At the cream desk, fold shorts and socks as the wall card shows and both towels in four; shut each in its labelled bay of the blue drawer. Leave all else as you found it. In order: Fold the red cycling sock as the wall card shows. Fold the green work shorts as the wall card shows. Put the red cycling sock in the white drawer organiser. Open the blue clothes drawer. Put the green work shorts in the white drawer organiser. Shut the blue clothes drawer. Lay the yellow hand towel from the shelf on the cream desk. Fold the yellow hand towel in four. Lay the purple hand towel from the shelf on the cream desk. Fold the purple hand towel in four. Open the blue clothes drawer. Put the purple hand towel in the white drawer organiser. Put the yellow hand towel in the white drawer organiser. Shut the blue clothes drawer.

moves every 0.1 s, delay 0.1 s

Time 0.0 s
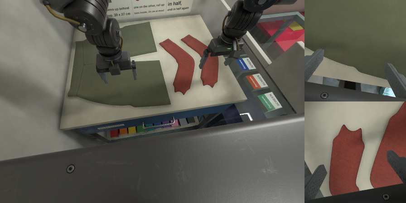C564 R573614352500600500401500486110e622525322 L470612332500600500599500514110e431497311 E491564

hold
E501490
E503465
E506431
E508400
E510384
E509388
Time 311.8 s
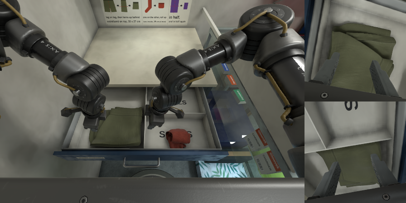C555 R503630319477597508499508400056e573538331 L439633318473596508501492600056e414526327 E500554

R532486517494500493500 L504486514495500499500
R529487515494500494500 L504487512496500499500
R519490510 L503491508497500500500
R508496504
R501499501500500499500
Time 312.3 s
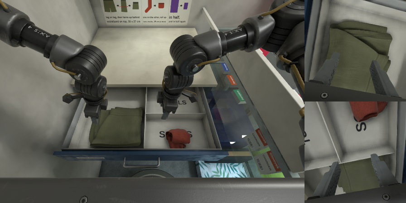C555 R516625326485599500500500400056e582533329 L441627323474597500501500600056e412522326 E500554

hold
hold
R500499499 L500498500
R500494499e499491499 L500493500e500491499
R500486500e499484499 L500486500e500484499
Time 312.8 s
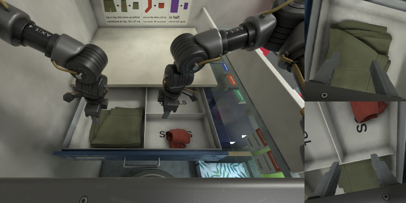C555 R516624326486599500499500400056e582532329 L441627323474597500501500600056e412521325 E500554

R500478500e500478499 L500478499e499478499
R500474499e501477499 L500474499e498476499
R500474500e501476499 L500474500e498475499
R500477500e500477500 L500477500e499477499
R500480500e500479500 L500480500e500479500
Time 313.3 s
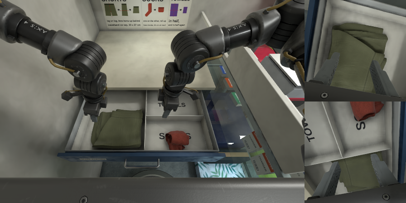C555 R516622326486599500499500400056e582529329 L441625323474597500501500600056e412518325 E500554

R500481500e500481500 L500481500e500480501
R500479500e500479500 L500479500e500479500
R500480500e500480500 L500480500e500480500
R500481500e500481500 L500481500e500481500
R500482500e500482501 L500482500e500482501
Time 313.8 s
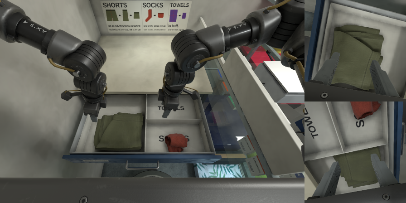C555 R516622326486599500499500400056e582529329 L441625323474597500501500600056e412518325 E500554

R500478500e500479500 L500479500e500478500
R500479500e500479500 L500479500e500479500
R500480499e500480500 L500480500e500480500
R500486499e499484501 L500486499e500485502
L500493500e501490502
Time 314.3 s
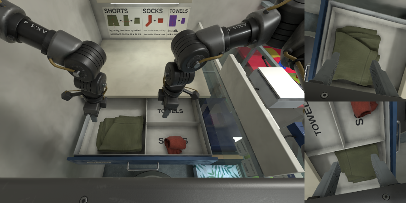C555 R516622326486599500499500400056e582530329 L441625323474597500501500600056e412519325 E500554

Le501497502
L500500500
hold
hold
hold
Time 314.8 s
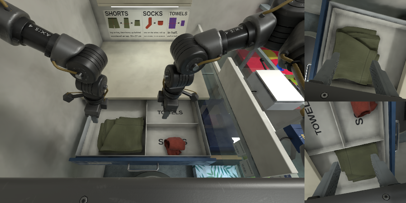C555 R516625326486599500500500400056e582532329 L441627323474597500501500600056e413521325 E500554

R500499500 E500492
E502470
E504438
E505411
E506401
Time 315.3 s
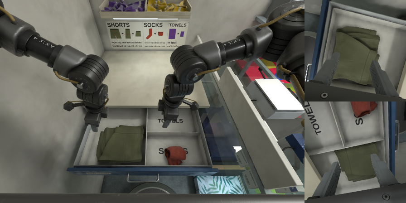C546 R517627324486599500499500400056e582535326 L441630321474597500502500600056e413524324 E501546

E505414
E503444
hold
hold
hold
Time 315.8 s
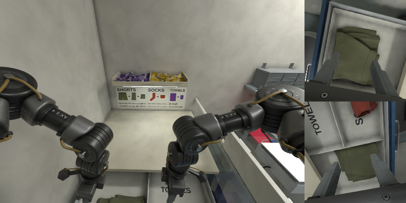C526 R518635320486599500498500400056e584542322 L443637319474597501503500600056e415531322 E502526

hold
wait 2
E500503
E499521
E497552
E495582
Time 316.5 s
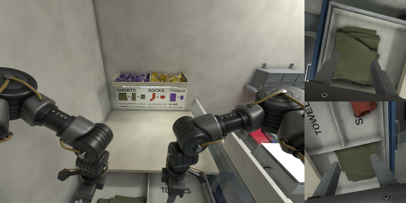C532 R518632321486599500498500400056e583540323 L442635320474597501502500600056e414529322 E501532

E494598
E495593
E496566
hold
hold
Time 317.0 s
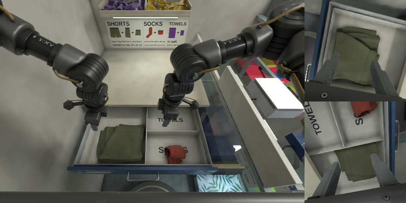C554 R516625325486599500500500400056e582532329 L441627323474597500501500600056e413521325 E500554

hold
hold
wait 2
L508509490499500497471
L516519480498500494500
L520525474497500492500
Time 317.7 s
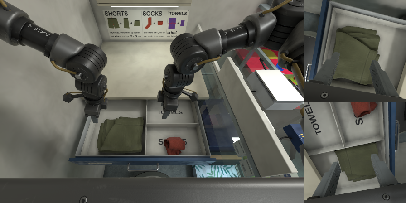C555 R516624326486599500500500400056e582532329 L442629321476597499501501600056e413524326 E500554

L520525474497499492500
L520525474497499492500
L520525474497499492500
L520525474497500492500
L520525474497500492500
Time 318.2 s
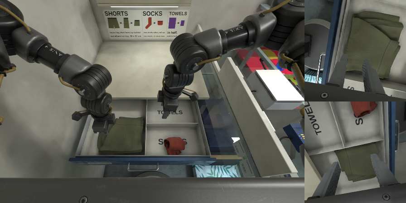C555 R516624326486599500500500400056e582532329 L453643307491599494500506600027e414539330 E500554

L520525474497500492500
L519524475497500493500e506531503
L519523475498500495500e516529503
L517521476500500498500
L518519476
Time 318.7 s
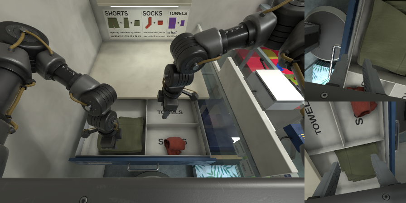C555 R516623326486599500500500400056e582531329 L462654294500600490501510599027e421553332 E500555

L518519476502500500500
L518519476
L516520477502500500500
L516521478e527537494
L516523479502500500500e523540492
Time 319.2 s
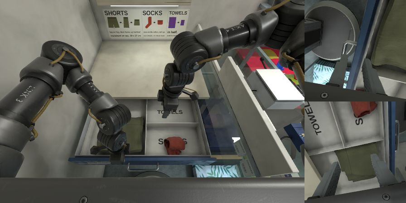C555 R516624326486599500500500400056e582531329 L471664282500600493501507600027e437568331 E500555

L515525481
L513528485502500500500
L511527490504500500500
L509526494506500499500
L507525497507500499500
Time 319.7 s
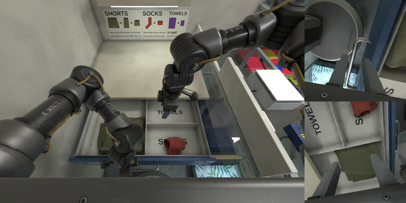C555 R516624326486599500500500400056e582532329 L476677276500600497501503600027e447586326 E500555

L505526499507500500500
L504526501507500500500
L504525501506500500500e503525486
L502520501505500500500e496523488
L500514501503500500500e492519490
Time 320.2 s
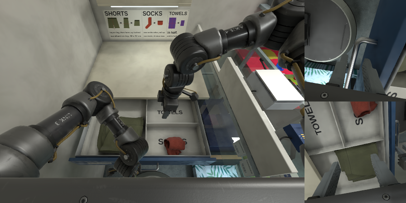C555 R516624326486599500500500400056e581532329 L479690276500600509501491600027e450598319 E500555

L500511501502500500500e493513493
L500510501502500500500
L500510501502500500500
L500511501502500500500
L500511501502500500500
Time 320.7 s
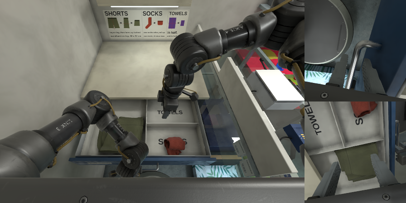C555 R516624326486599500500500400056e582532329 L479695276500599512501488599027e448603317 E500554

L499510501502500500500e492511493
L500506501
hold
hold
L500500500
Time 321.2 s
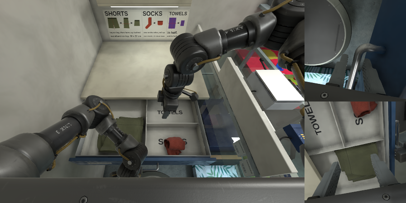C555 R516624326486599500500500400056e582532329 L479699277500599514501486599027e446606315 E500554

hold
L499500500500500500473
hold
hold
hold
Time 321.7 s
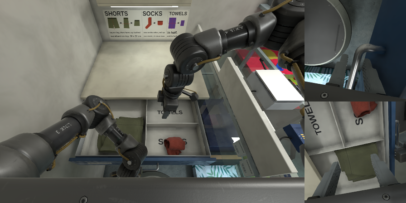C555 R516624326486599500500500400056e582532329 L479699277500599514501486599016e446606315 E500554

hold
hold
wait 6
L500500503
L500500508501500500500
L500500513502500500500
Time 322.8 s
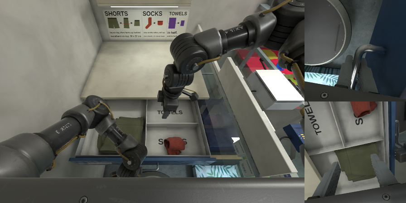C554 R516624326486599500500500400056e582532330 L479699277500599514500486599012e445606315 E500554

L500500517
L500500522503500500500
L500500527504500500500
L500500532
L500500533504500500500
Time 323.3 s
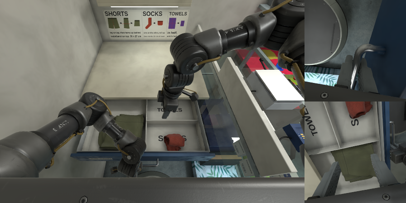C554 R516624326486599500500500400056e582532330 L479699285500599516500484599012e442602318 E500554

L500500533504500500500
L500500533505500500500
L500500534
L500500533504500500500
L500500532505500500500
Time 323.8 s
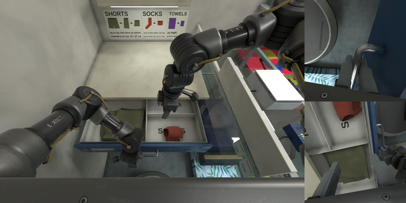C554 R516624326486599500500500400056e582532330 L479699298500598520500480598012e439598321 E500554

L500500533506500500500
L500500533506500500500
L500500533506500500500
L500500533507500500500
L500500533507500500500
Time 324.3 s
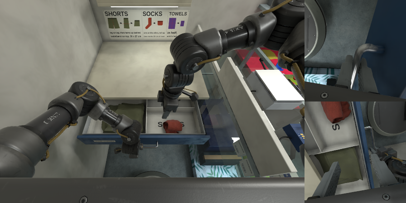C554 R516624326486599500500500400056e582532330 L479699312500596528500472596012e437594323 E500555

L500500533506500500500
L500500533506500500500
L501500533506500500500
L501499533507500500500
L501499533507500500500
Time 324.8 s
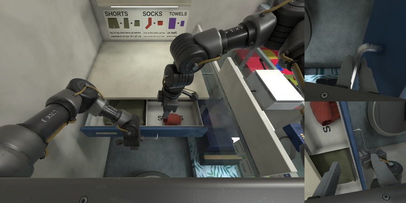C554 R516624326486599500500500400056e582532330 L480698325500593536500464593012e437592324 E500555

L501499532507500500500
L501499533507500500500
L501499533508500500500
L501499533508500500500
L501499533508500500500
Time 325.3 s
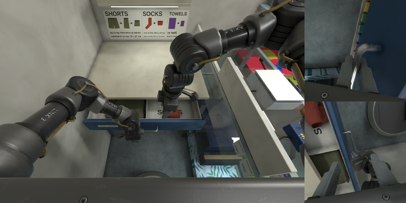C554 R516624326486599500500500400056e582532330 L480698336500590544500456590012e437590325 E500554

L501499533508501500500
L501499532508501500500
L501499532508501500500
L501499532508500500500
L501499531507500500500
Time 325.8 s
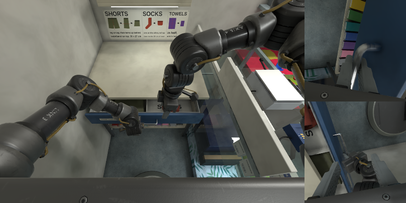C554 R516624326486599500500500400056e582532330 L480698351500584554500446584012e439589325 E500554

L501499529506500500500
L501499526506501500500
L501499525506501499500
L501499525506500500500
L501499526506500500500
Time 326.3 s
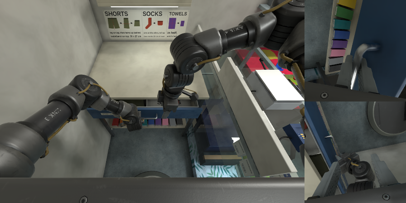C554 R516624326486599500500500400056e582532330 L480698360500580560500440580012e440589325 E500554

L501499526506500500500
L501499525506500500500
L501499523506500500500
L501499520
L501499518504501500500
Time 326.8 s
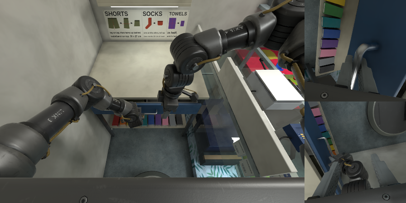C554 R516624326486599500500500400056e582532330 L480698369500575566500434575012e443590325 E500554

L501500517504501500500
L501499517504500500500
L501500517504500500500
L501500515
hold
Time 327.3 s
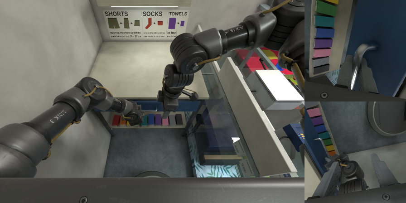C554 R516624326486599500500500400056e582532330 L480697374500573569500431573012e444591324 E500555

hold
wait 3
L501500507
L501500508e497503499
L501500509e495505498
L501500510e495505498
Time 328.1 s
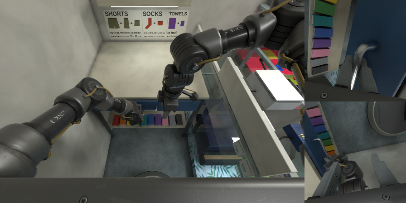C554 R516624326486599500500500400056e582532330 L480697375500572569500431572012e443592324 E500554

L501500510e497504498
L501500510e497504498
L501500509e497504498
L501501509e497504498
L501501509502501500500e497505498
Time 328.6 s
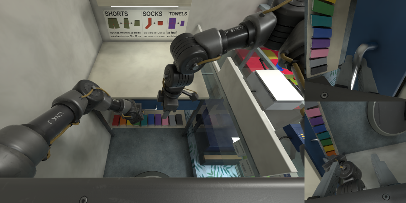C554 R516624326486599500500500400056e582532330 L480697377500572569500431572012e441594323 E500554

L501501509e496505497
L501501510e498504497
L501501510e499504498
L501501509e498504498
L501501508e497504498
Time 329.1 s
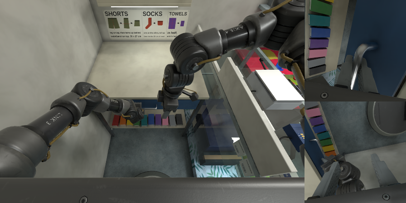C554 R516624326486599500500500400056e582532330 L480697379500572570500430572012e439596322 E500555

L501501509e498505497
L501501509e499504497
L501501509e500503498
hold
hold
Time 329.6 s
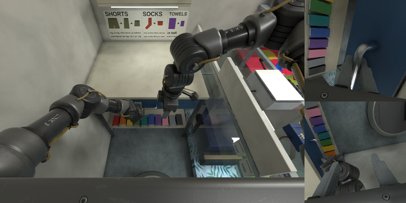C554 R516624326486599500500500400056e582532330 L480697379500572570500430572012e437597322 E500554

hold
hold
L500501501500500500500
hold
hold
hold
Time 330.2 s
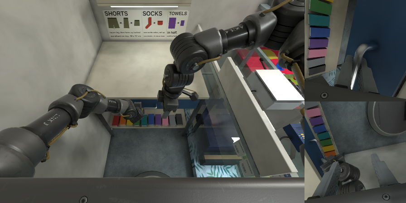C555 R516624326486599500500500400056e582532329 L480697378500572570500430572012e437597321 E500554

L500499500
hold
hold
hold
L500499499
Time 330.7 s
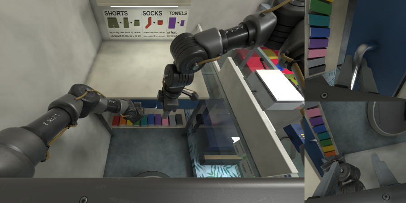C555 R516624326486599500500500400056e582532329 L480697378500572570500430572012e437597321 E500554

hold
hold
hold
L500499499500500500516
hold
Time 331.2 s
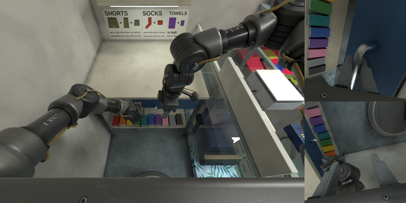C555 R516624326486599500500500400056e582532329 L480697378501572570500430572012e437597321 E500554

hold
hold
hold
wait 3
L500495499501501500500e494500500
L501491497e488499500
